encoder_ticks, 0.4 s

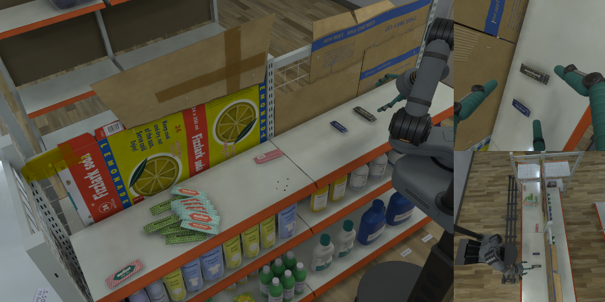R joints -46 109 33 121 70 38 64, 493 -171 148, 60 0 -80, -39 -88 -29, 116. Torso joints 869. Base. Camera -413 1050 1227, 65 -33 -69, -51 -86 -7
1525,3283,2422,3428,2842,2481,2780,116,869,0,0,2048

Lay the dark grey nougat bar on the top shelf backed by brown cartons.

1546,3287,2396,3447,2798,2498,2793,128,869,0,0,2048
